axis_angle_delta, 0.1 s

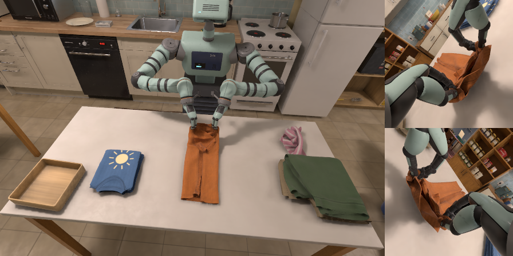R 567 -49 915, 8 3 -100, 93 35 8, 1, tips 13 35 103, 17 49 104, 4 49 104. L 561 67 916, 8 -2 -100, -94 33 -8, 0, tips 15 -37 102, 18 -47 105, 5 -45 103. Base. Camera 1299 -9 1610, -72 -4 -70, -8 100 2

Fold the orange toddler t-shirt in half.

right position: 1.1 -0.2 1.7; rotation: -0.35 0.35 -0.87 0.7; gripper: 0.0; thumb: 0.4 2.8 -1.6; index: 0.0 -2.0 -0.9; middle: -0.1 -0.9 -0.4
left position: 1.3 0.2 1.8; rotation: -0.22 0.16 0.96 0.5; thumb: 0.2 -2.7 -1.6; index: -0.2 2.1 -1.1; middle: -0.1 0.7 -0.4
